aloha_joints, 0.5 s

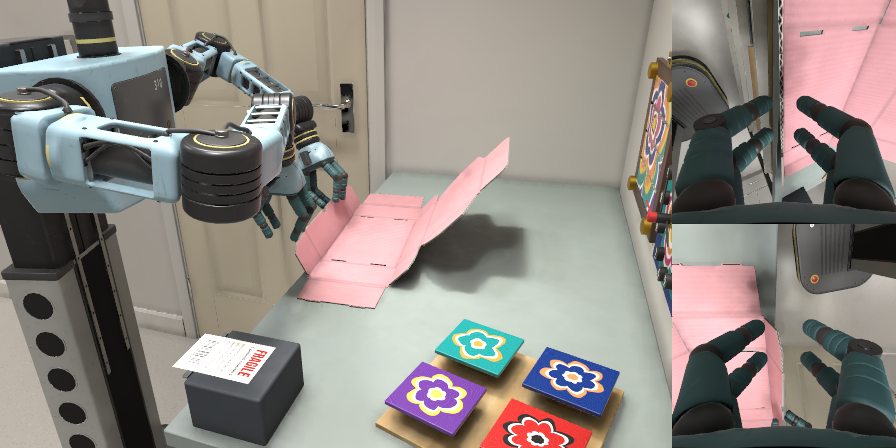R joints 82 17 -89 114 -97 87 107, 326 35 114, -2 8 -100, -98 17 3, 34, tips 19 -25 131, 19 25 131, -19 25 131, -19 -26 131. L joints 56 101 -82 135 -104 39 23, 377 301 69, 39 -29 -88, 88 -17 44, 21, tips 19 19 131, 19 -18 131, -19 -18 131, -19 19 130. Torso joints 697. Base. Camera 550 -852 517, -13 91 -40, 99 12 -5
[0.982, 1.765, -1.427, 2.358, -1.813, 0.685, 0.403, 0.19, 0.019, 0.019, 0.131, 0.019, -0.018, 0.131, -0.019, -0.018, 0.131, -0.019, 0.019, 0.130, 1.427, 0.298, -1.552, 1.993, -1.698, 1.520, 1.868, 0.31, 0.019, -0.025, 0.131, 0.019, 0.025, 0.131, -0.019, 0.025, 0.131, -0.019, -0.026, 0.131, 0.697, 0.000, 0.000, 0.000]

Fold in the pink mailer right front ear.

[0.952, 1.691, -1.452, 2.315, -1.914, 0.655, 0.477, 0.17, 0.019, 0.018, 0.131, 0.019, -0.016, 0.131, -0.019, -0.016, 0.131, -0.019, 0.017, 0.131, 1.426, 0.298, -1.552, 1.994, -1.698, 1.520, 1.868, 0.31, 0.019, -0.025, 0.131, 0.019, 0.025, 0.131, -0.019, 0.025, 0.131, -0.019, -0.026, 0.131, 0.697, 0.000, 0.000, 0.000]
